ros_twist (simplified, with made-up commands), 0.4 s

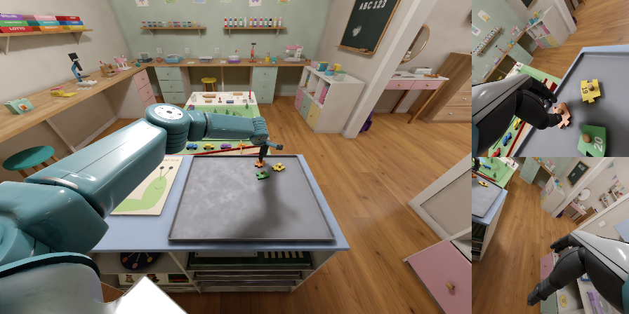R 311 -481 352, 0 0 -100, 100 0 0, 96, tips 15 -12 123, 21 106 124, 4 106 125. L 713 207 60, -1 0 -100, -99 -17 1, 23, tips 15 -27 124, 24 -66 125, 7 -66 125. Base. Head 29 41. Camera 176 41 529, 66 37 -65, 49 -87 0

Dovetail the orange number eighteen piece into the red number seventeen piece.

right_twist: {linear: {x: 0.000, y: 0.000, z: 0.000}, angular: {x: 0.00, y: 0.00, z: 0.00}}
right_gripper: {position: 0.096}
right_thumb: {thumb_x: 0.000, thumb_y: 0.000, thumb_z: 0.000}
right_index: {index_x: 0.000, index_y: 0.000, index_z: 0.000}
right_middle: {middle_x: 0.000, middle_y: 0.000, middle_z: 0.000}
left_twist: {linear: {x: 0.002, y: -0.001, z: -0.012}, angular: {x: 0.00, y: 0.00, z: 0.00}}
left_gripper: {position: 0.022}
left_thumb: {thumb_x: 0.000, thumb_y: -0.004, thumb_z: 0.000}
left_index: {index_x: 0.000, index_y: 0.003, index_z: 0.000}
left_middle: {middle_x: -0.001, middle_y: 0.003, middle_z: 0.000}
cmd_vel: {linear: {x: 0.000, y: 0.000}, angular: {z: 0.000}}
head: {pan: 0.00, tilt: 0.00}
